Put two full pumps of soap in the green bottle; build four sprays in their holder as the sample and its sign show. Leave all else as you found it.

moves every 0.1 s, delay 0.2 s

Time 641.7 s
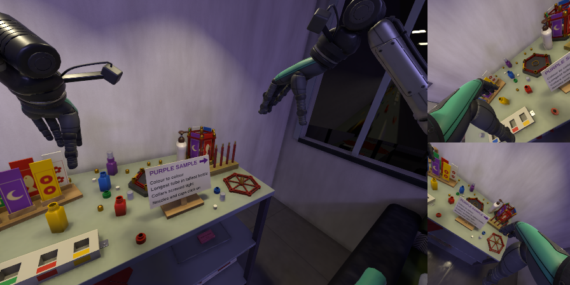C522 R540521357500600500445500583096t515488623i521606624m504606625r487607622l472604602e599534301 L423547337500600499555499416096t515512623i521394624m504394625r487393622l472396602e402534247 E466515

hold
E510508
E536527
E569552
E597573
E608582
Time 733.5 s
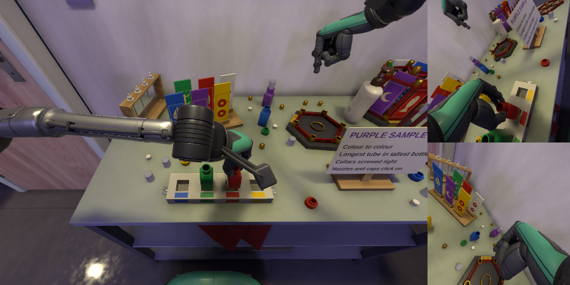C549 R566555363500600500451500587000t521544580i517548625m506543574r490540566l478539560e611527268 L509591308501600500437501422015t516470624i524440625m507440625r490458556l478458551e407540292 E500540

L500502500502502501500t500486496m499510495r500499500
L500504499505503502500
L500504499505503502500
L500503499505502501500
L500502499503501501500
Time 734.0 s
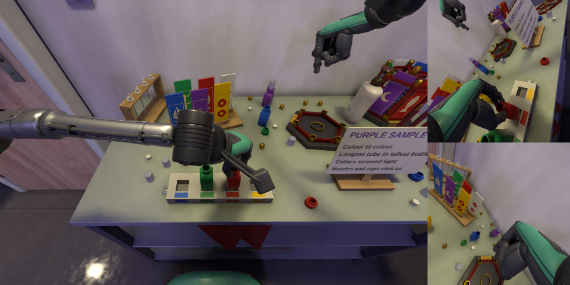C549 R566555363500600500451500587000t521544580i517548625m506543574r490540566l478539560e611527268 L509592308499600505435503424015t515470624i524440625m507441625r490457556l478458551e407540292 E500540

hold
hold
hold
L501502499500501500500
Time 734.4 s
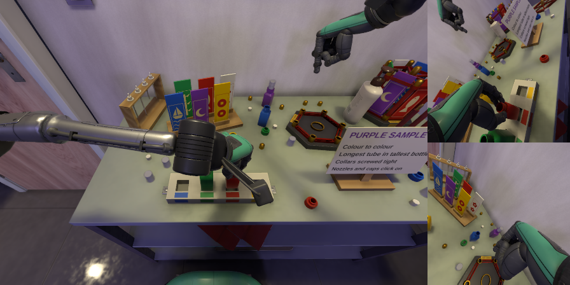C549 R566555363500600500451500587000t521544580i517548625m506543574r490540566l478539560e611527268 L509593308498600508434504425015t515470624i524440625m507441625r490457556l478458551e408540292 E500540

L501504498
L501505498
L501503499t500485496m499509497
L500502500
L500502500
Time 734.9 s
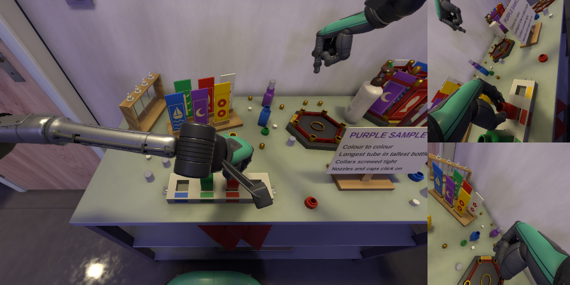C549 R566555363500600500451500587000t521544580i517548625m506543574r490540566l478539560e611527268 L509595308498600508433504426015t515470624i524440625m507441625r490457556l478458551e408541292 E500540

L500503500
L500505500
L500506500
L500506500
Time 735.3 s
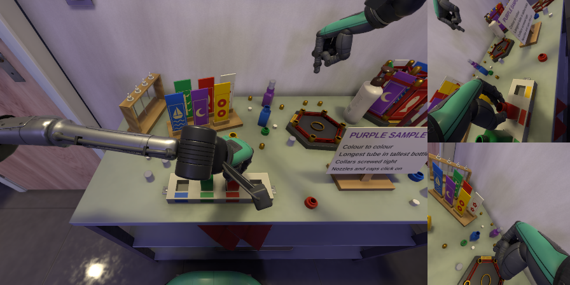C549 R566555363500600500451500587000t521544580i517548625m506543574r490540566l478539560e611527268 L509596308498600508433504426015t515470624i524440625m506441625r490457556l478458551e408542292 E500540

L500505499
L500505499
L500505500
L500505500
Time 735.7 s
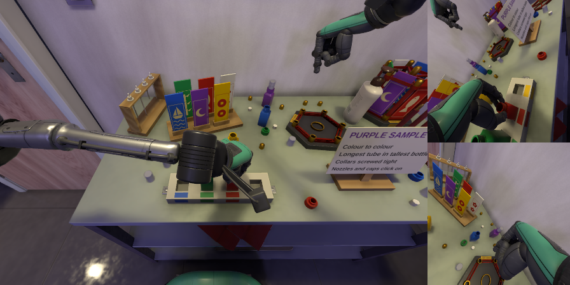C549 R566555363500600500451500587000t521544580i517548625m506543574r490540566l478539560e611527268 L509598308498600508433504426015t515470624i524440625m506441625r490457556l478458551e408543292 E500540

L500505500
L500506500
L500506500
L500505499e500499501
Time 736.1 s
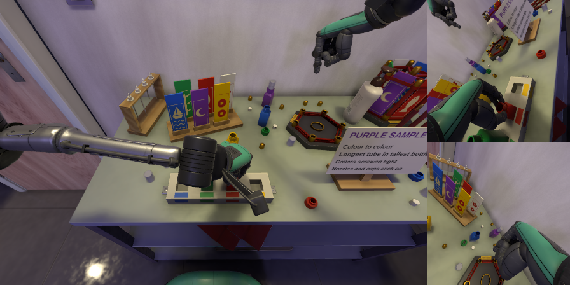C549 R566555363500600500451500587000t521544580i517548625m506543574r490540566l478539560e611527268 L509601308498600508433504426015t515470624i524440625m506441625r490457556l478458551e408545292 E500540

L500499500e500500500
L500499499
hold
hold
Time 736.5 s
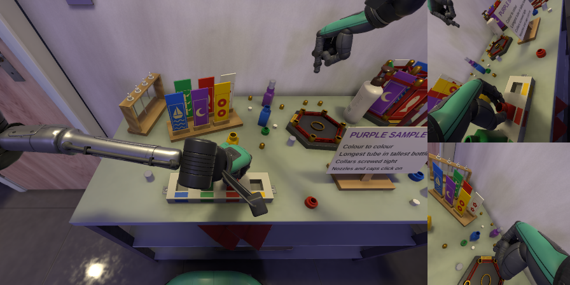C549 R566554363500600500451500587000t521544580i517548625m506543574r490540566l478539560e611527268 L509601308498600508433504426015t515470624i524440625m506441625r490457556l478458551e408545292 E500540

hold
hold
Lt500487497i499505498m500507497
L500499500t500495499i500502499m500503499
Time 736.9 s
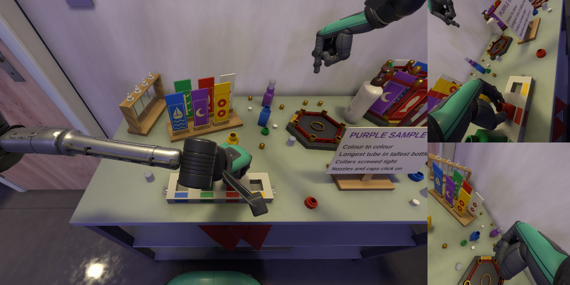C549 R566555363500600500451500587000t521544580i517548625m506543574r490540566l478539560e611527268 L509602308498600508433504426015t515470624i524440625m506441625r490457556l478458551e408545292 E500540

L500498500t500501500i500499500m500499500
Lt500501500i500499500
L500498500t500501500i500498500m500498500
Lt500502500i500497500m500498500
L500498500t500505500i500494500m500494500r500500501l500500501
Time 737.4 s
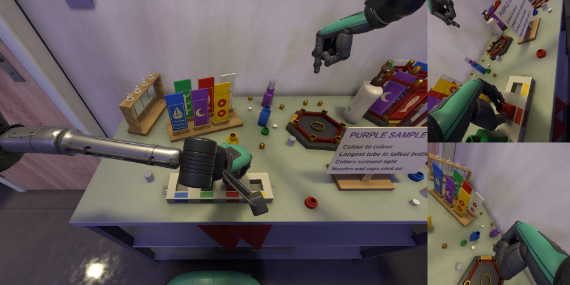C549 R566555363500600500451500587000t521544580i517548625m506543574r490540566l478539560e611527268 L509601308498600508433504426019t515473625i524439625m506439626r490457556l478458551e408545292 E500540

L500496500t500506499i500492500m500491499r500503503l501502503
L500485500t500503500m500492500r500502506l501503504
L499472501500499500500r500501504l500501504
L493462507500495500500m500499500r500500503l500501502
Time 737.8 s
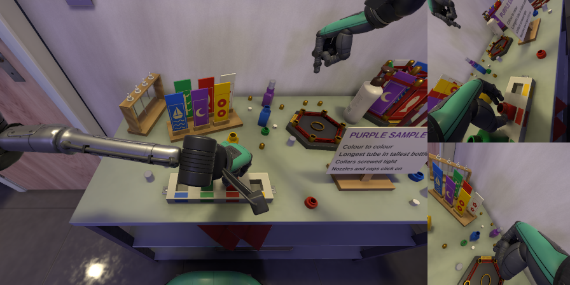C549 R566555363500600500451500587000t521544580i517548625m506543574r490540566l478539560e611527268 L509598308498600508433505426032t515478624i524431625m506431625r490459559l478460554e408544292 E500540

L486458515499491500500r500500502l500500502e492477498
L479461525499488499500r500500502e489478495
L473466532499486499500r500500502l500499503e485482492
L469469535499485500500r500500502l501500502
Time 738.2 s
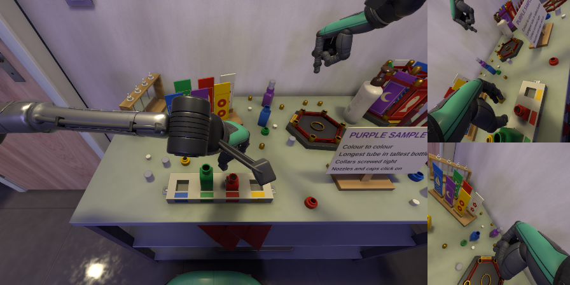C549 R566554363500600500451500587000t521544580i517548625m506543574r490540566l478539560e611527268 L504582314497600507442504418033t515477625i524430625m506430625r490459563l478461557e404535291 E500540

L469470537499484500500r500500502
L468473538499484500500r500500502
L467477538499485500500l500500501
L466480539500485499500
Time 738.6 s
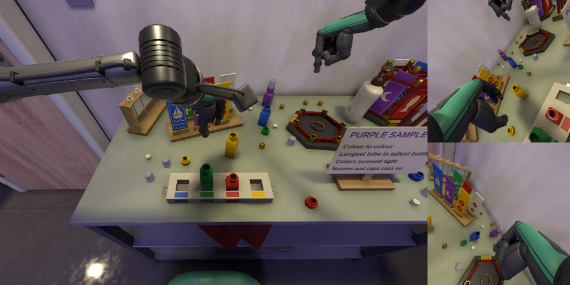C549 R566554363500600500451500587000t521544580i517548625m506543574r490540566l478539560e611527268 L491569330497600505463503407032t515477625i524430625m506430625r490459565l479461559e399530288 E500540

L466483541500484499500e496491496
L465487542500484500500
L464490541500485500500
L464491541500485499500
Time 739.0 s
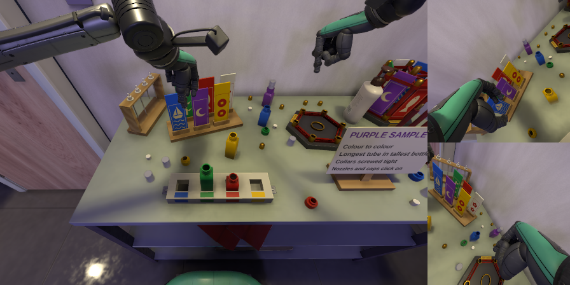C549 R566554363500600500451500587000t521544580i517548625m506543574r490540566l478539560e611527268 L476562348497600503485502401032t515477625i524430625m506430625r490459566l478461560e397527286 E500540

L464492542500485499500
L464495542500484499500
L464498542500484500500
L465503542500485500500e512497508
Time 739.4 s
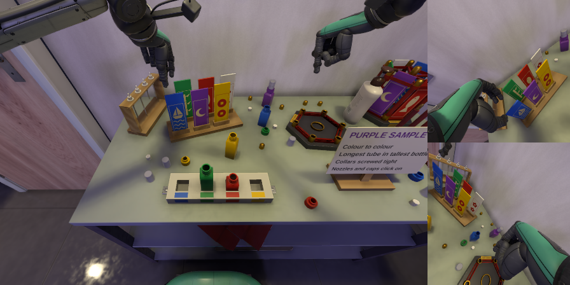C549 R566555363500600500451500587000t521544580i517548625m506543574r490540566l478539560e611527268 L461559366498600501508501400032t515477625i524430625m506430625r490459566l478461560e398527287 E500540

L465507542500485500500
L465512541500484499500
L466516540500484499500
L467518540501485500500
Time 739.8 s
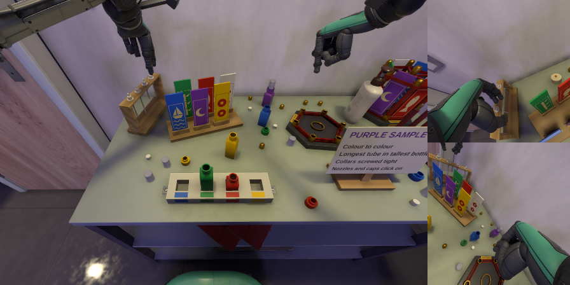C549 R566554363500600500451500587000t521544580i517548625m506543574r490540566l478539560e611527268 L447561381499600500527500404032t515477625i524430625m506430625r490459566l478461560e402526289 E500540

L470519537501486500500
L479521526501490500500
L489521514501495500500
L495513506501498501500
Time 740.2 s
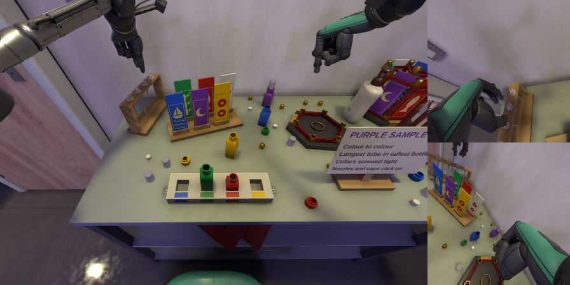C549 R566554363500600500451500587000t521544580i517548625m506543574r490540566l478539560e611527268 L433570398501600499548498412032t515477625i524430625m506430625r490459566l478461560e416530296 E500540

hold
hold
hold
hold
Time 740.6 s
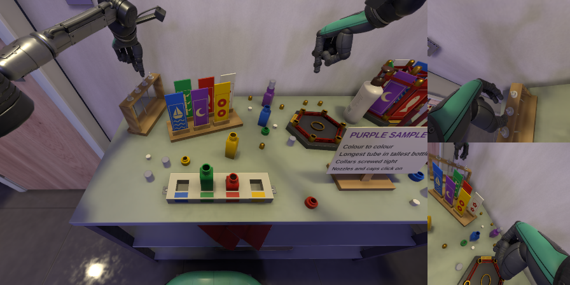C549 R566554363500600500451500587000t521544580i517548625m506543574r490540566l478539560e611527268 L432573400500600499550500413032t515477625i524430625m506430625r490459566l478461560e418531297 E500540

hold
L500508500t500494500i500504500m500505500
L500516500501500500500
L500518500i500504500
L500516500t500497499i500501500
